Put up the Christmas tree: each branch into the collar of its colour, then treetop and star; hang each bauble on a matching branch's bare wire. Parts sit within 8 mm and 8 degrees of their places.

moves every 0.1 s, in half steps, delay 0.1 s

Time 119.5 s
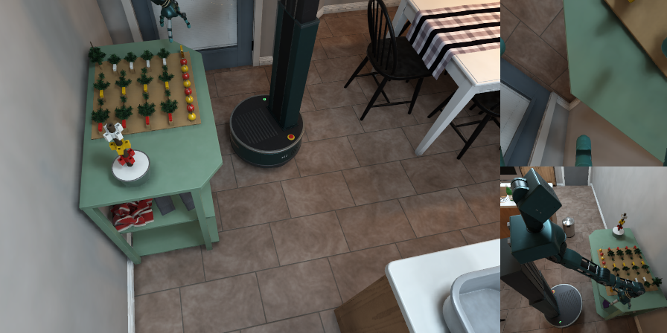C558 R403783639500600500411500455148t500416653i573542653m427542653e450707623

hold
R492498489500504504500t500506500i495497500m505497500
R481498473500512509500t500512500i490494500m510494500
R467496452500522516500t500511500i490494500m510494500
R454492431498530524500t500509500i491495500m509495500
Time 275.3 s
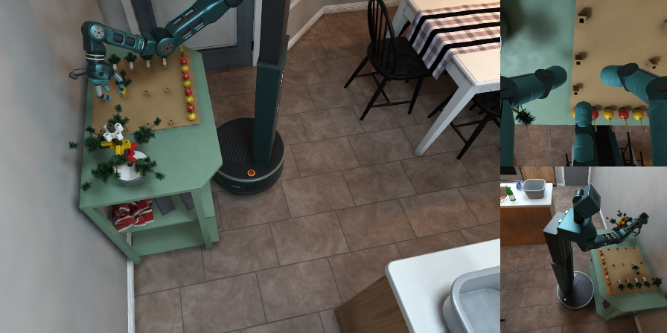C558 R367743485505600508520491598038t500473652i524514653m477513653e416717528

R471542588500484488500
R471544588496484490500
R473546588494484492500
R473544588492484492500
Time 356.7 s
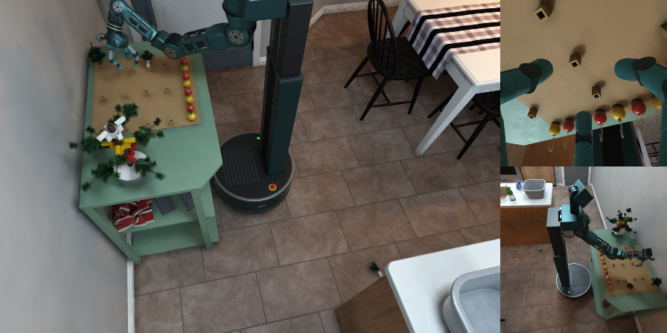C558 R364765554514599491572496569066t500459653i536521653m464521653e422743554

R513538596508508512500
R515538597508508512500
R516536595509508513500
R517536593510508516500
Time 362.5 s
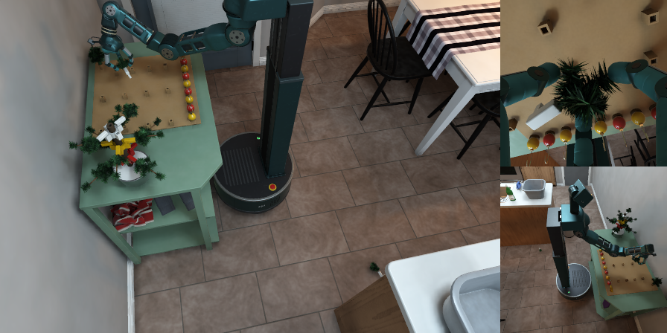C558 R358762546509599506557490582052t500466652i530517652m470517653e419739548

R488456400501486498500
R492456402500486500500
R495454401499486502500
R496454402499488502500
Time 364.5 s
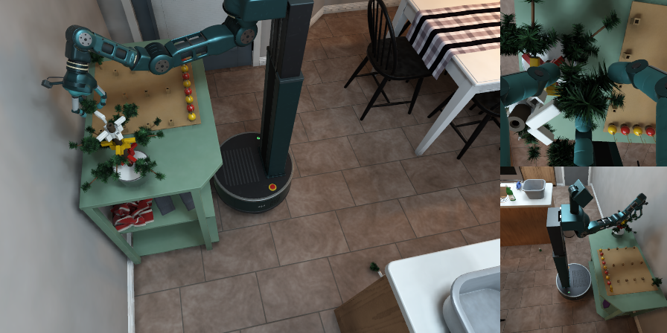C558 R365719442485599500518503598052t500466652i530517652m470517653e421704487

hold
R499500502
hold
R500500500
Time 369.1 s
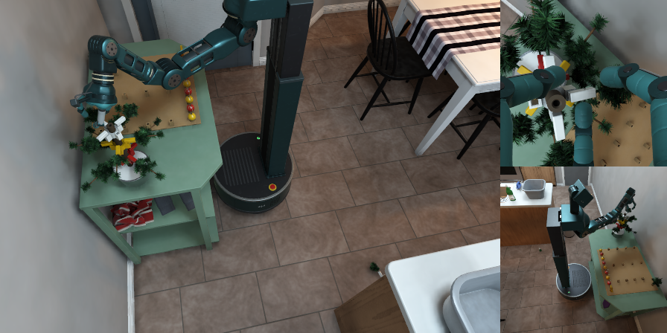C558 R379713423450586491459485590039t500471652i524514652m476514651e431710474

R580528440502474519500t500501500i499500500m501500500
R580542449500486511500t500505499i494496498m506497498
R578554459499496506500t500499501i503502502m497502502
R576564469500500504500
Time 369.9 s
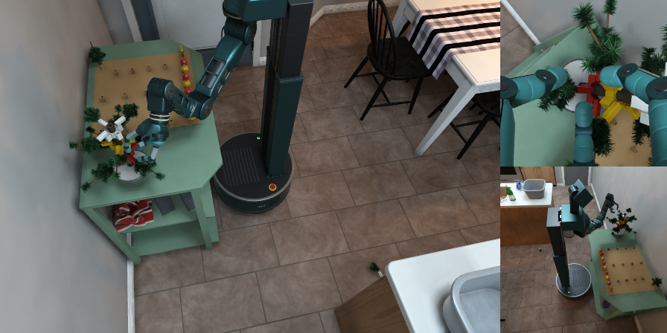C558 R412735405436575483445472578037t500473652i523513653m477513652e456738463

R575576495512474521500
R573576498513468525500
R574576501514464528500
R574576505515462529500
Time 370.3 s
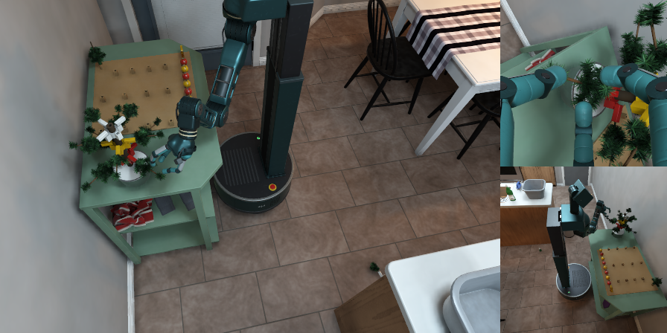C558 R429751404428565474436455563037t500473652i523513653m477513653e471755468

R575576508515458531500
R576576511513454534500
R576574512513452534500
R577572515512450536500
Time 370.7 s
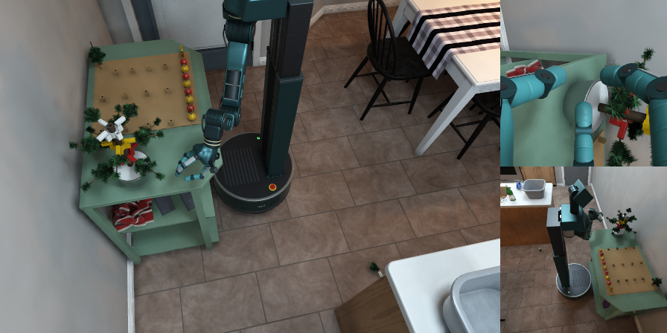C558 R445767405425550456435433535037t500473652i523513653m477513653e484771481

R575570519509450537500
R573566522509450539500
R570558525509448539500
R567552526509448539500
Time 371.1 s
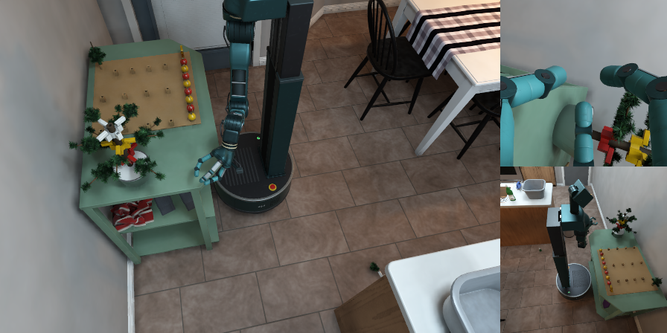C558 R462782409435533432449414506037t500473652i523513653m477513653e493783502

R565546527508450541500
R561542530507450543500
R560536532507450543500
R556532532507452543500
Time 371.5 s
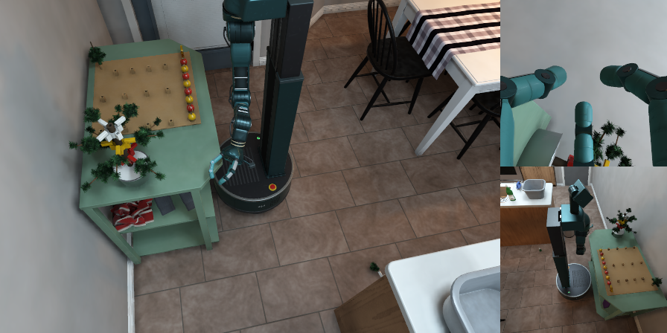C558 R477791415457521412480403487037t500473652i523513653m477513653e495787521

R554530531509452544500
R551528532510454546500
R549528533510454546500
R547526532510454546500
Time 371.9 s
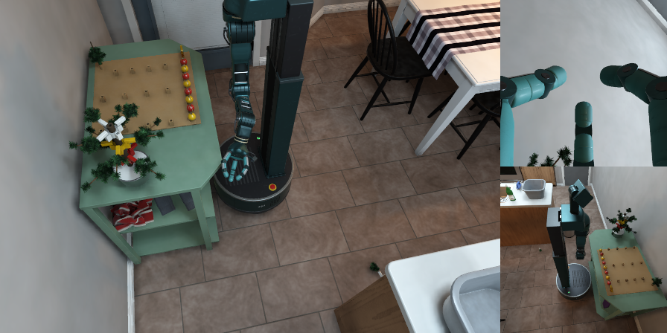C558 R489798421484517403520404480037t500473652i523513653m477513653e494788536

R545524531508456545500
R541522530507458543500
R536520527506462540500
R528516520503470532500
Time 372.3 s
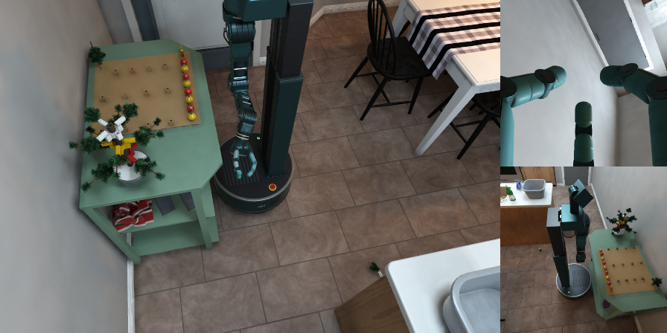C558 R499803428510522403556418487037t500473652i523513653m477513653e492787545

R518510513502480521500
R508504506502490510500
hold
hold
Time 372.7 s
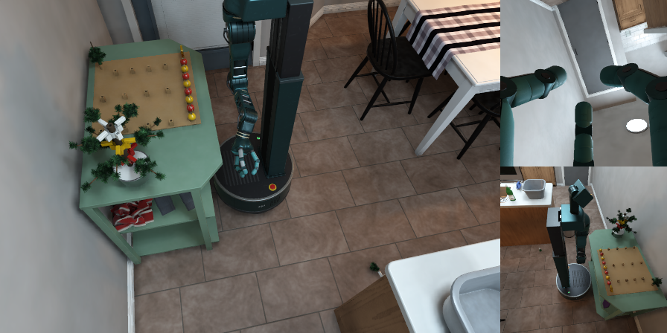C558 R503805431519525405568427494037t500473652i523513653m477513653e491786548

hold
R500500500 B499500504
B498500512
B496500521
B494500530
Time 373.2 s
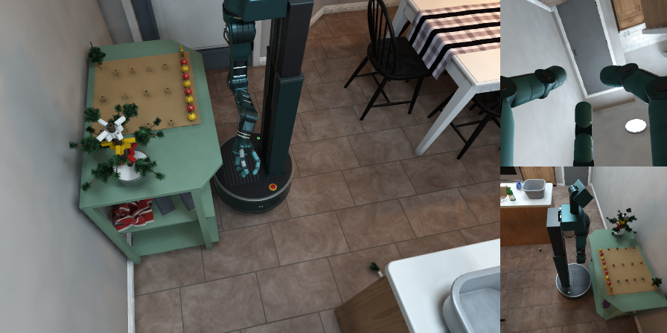C558 R505805431521525406568427495037t500473652i523513653m477513653e491786548

R503500499 B492500538
B491500545
B490500551
B489499558
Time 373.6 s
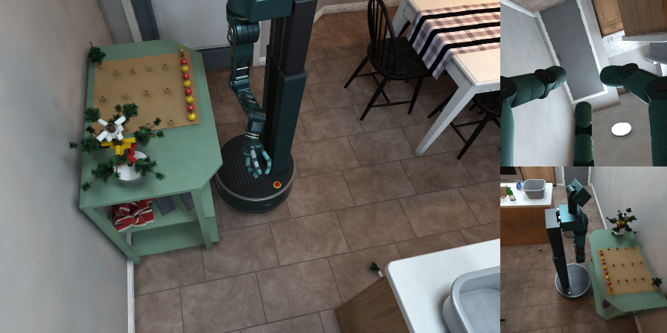C558 R520805431531525408568427503037t500473652i523513653m477513653e493786546

B488499564
B486499569
R502500501 B485499572
B485499576
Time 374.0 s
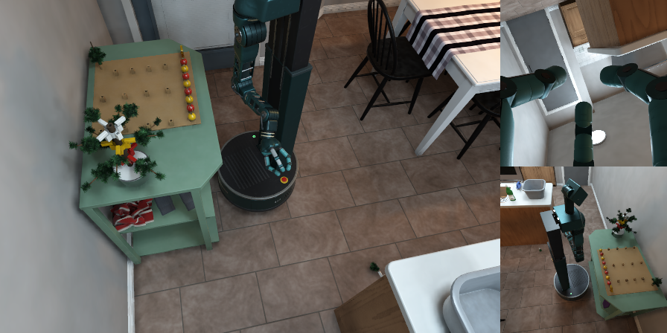C558 R545805436548525416566427516037t500473652i523513653m477513653e496786544

B485499579
B484499581
B484499581
B484499581
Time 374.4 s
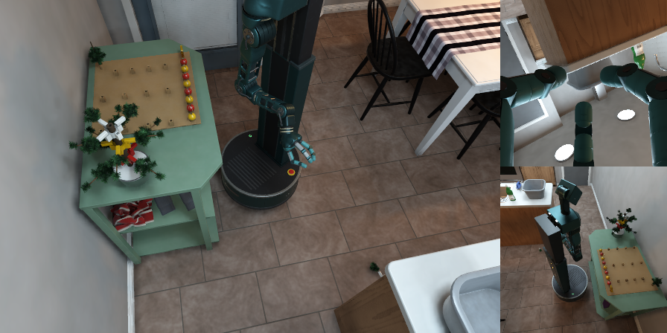C558 R574805448567525430561427531037t500473652i523513653m477513653e501786541

B484499580
B485499579
B486499575
B486499571
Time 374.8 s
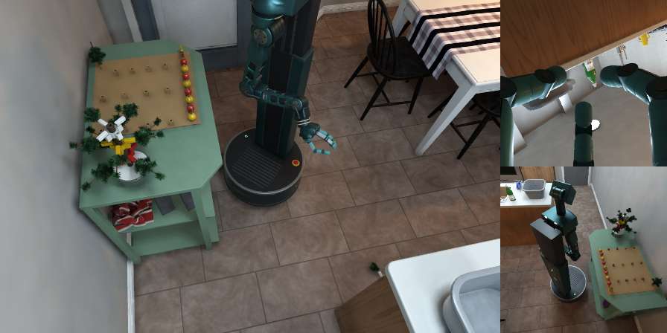C558 R600805468582525448551427545037t500473652i523513653m477513653e507786540

B487499566
B488499561
B489499555
B490499548
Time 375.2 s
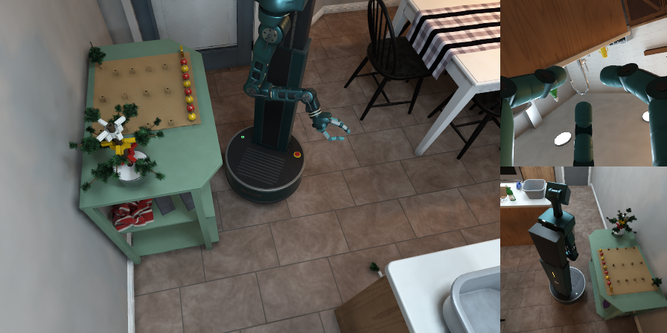C558 R618805489591525466541427554037t500473652i523513653m477513653e511786541

B492499541
B494499533
R498500498 B495499526
B496499517
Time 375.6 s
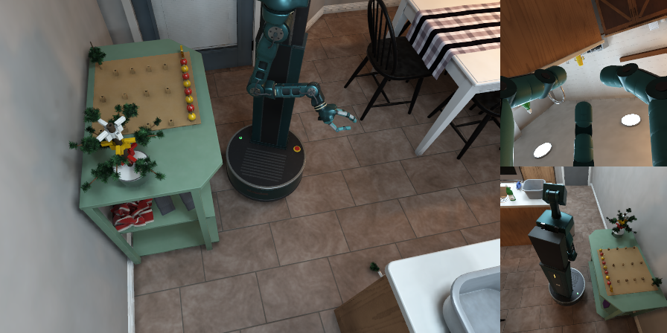C558 R627805504594525478534427559037t500473652i523513653m477513653e514786541

B498499508
R500500498 B502499504
B509499506
B517500513
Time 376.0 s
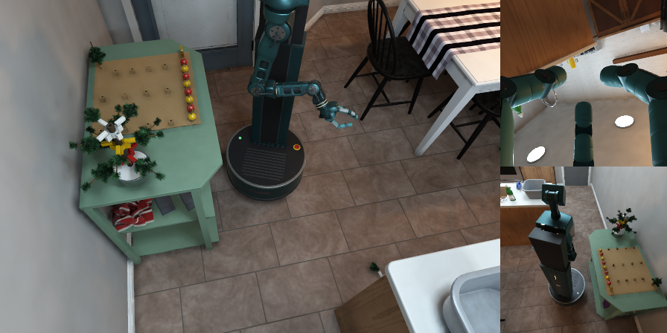C558 R628805508595525481532427560037t500473652i523513653m477513653e515786541

B525500521
R500500498 B532500527
B539501532
B546502538
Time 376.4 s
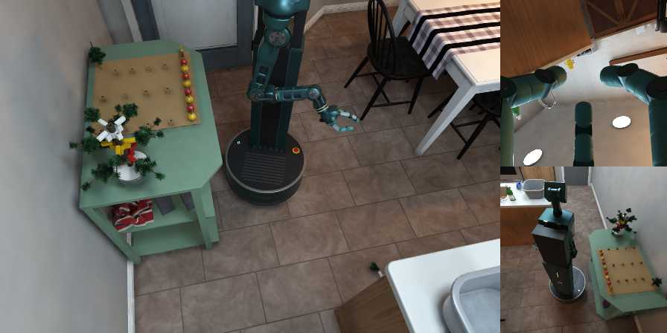C558 R629805502596525485529427562037t500473652i523513653m477513653e514786531

B552502542
B558502544
B562503547
B565504550
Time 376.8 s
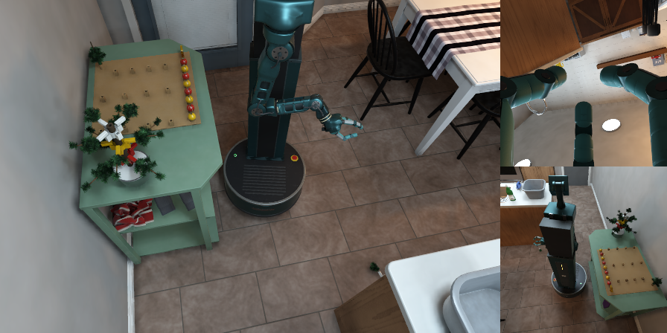C558 R631805491597525496522427565037t500473652i523513653m477513653e514786506

B568504551
B570504550
B571504551
B570504550
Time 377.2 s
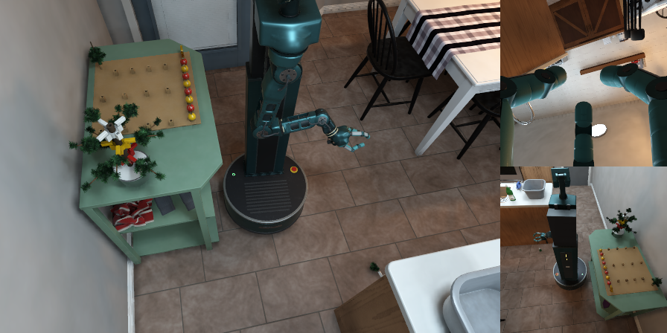C558 R637805477596525511512427567037t500473652i523513653m477513653e519786474

B569504548
B567504547
B563504544
B559503540
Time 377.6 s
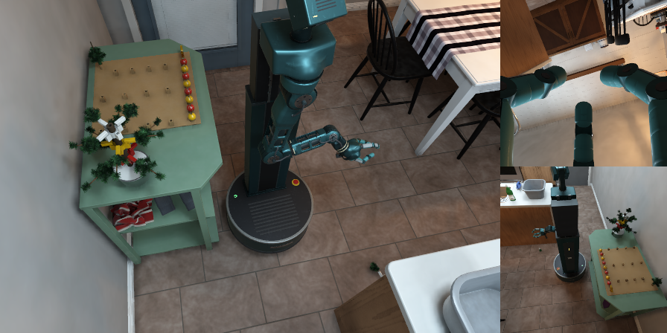C558 R645805463593525526501427568037t500473652i523513653m477513653e529786442

B555503536
B549502533
B543502528
B536502523
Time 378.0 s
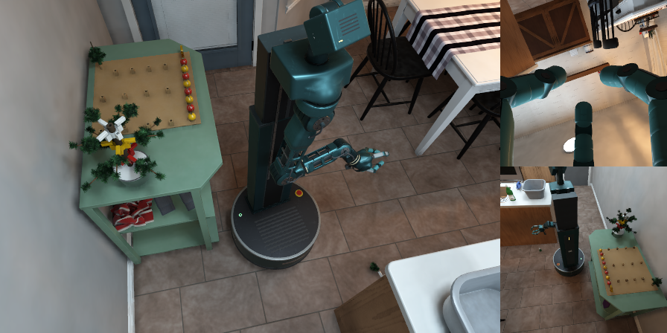C558 R653805452589525537493427568037t500473652i523513653m477513653e540786418

B528502519
R499500502 B520501512
B512501506
hold
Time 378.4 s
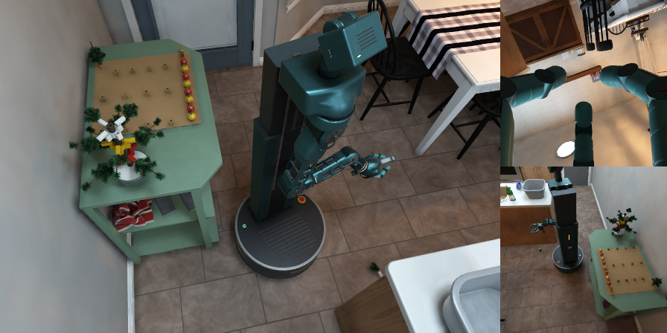C558 R658805447587525542489427567037t500473652i523513653m477513653e547786406

hold
hold
hold
hold
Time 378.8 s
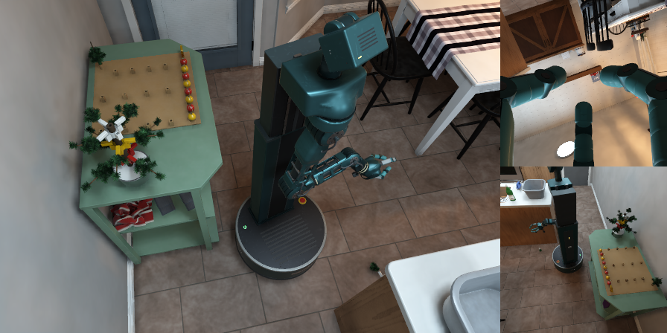C558 R658805446587525542489427567037t500473652i523513653m477513653e548786405

hold
hold
hold
B500500500
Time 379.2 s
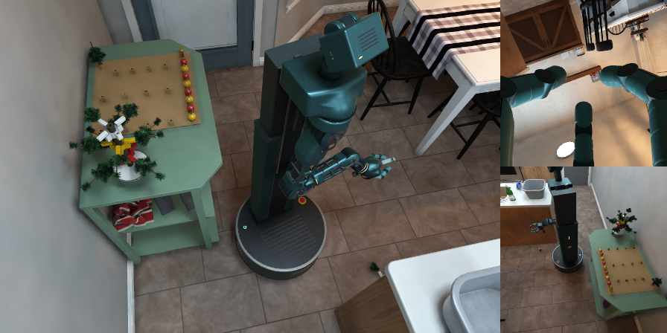C558 R658805447587525543489427567037t500473652i523513653m477513653e548786405

R500504500
R500514500e500512500
R500522500e500524500
R500528500e500534500
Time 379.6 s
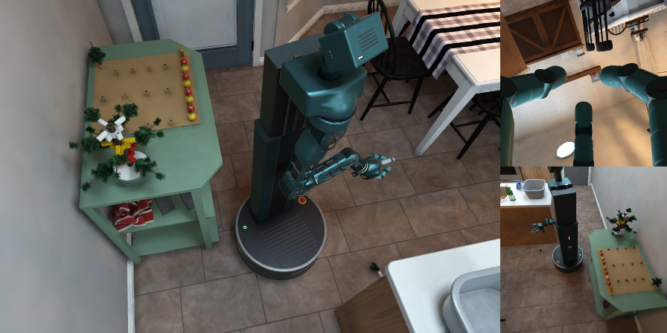C558 R658806447587525543489427567037t500473652i523513653m477513653e548787405

R500534500e500538500
R500544500e500540500
R500550500e498540499
R500548500e498540499
